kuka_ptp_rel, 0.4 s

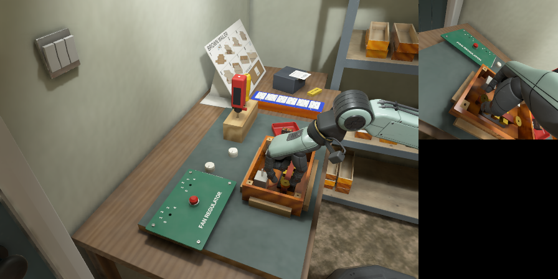R joints -77 -8 116 -11 -72 17, 198 422 85, 0 -1 -100, 50 86 -1, 16, tips 15 29 149, 21 77 150, 8 53 90, -13 48 80. Torso joints 742. Base. Camera -342 647 649, 80 -5 -60, -10 -99 -6

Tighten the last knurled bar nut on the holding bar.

PTP_REL {A1 0.56, A2 -3.06, A3 2.82, A4 0.39, A5 0.34, A6 -0.46}
GRIP(9.8)
